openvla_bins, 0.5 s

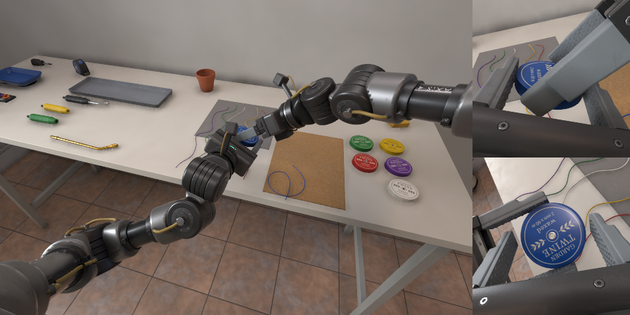R 30 -64 645, -71 24 66, 57 -36 74, 80. L 26 -58 649, 41 -49 77, 82 57 -7, 69. Camera 515, 0 -73 -69

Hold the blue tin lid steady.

140 113 113 126 131 128 204 128 128 128 128 128 128 139
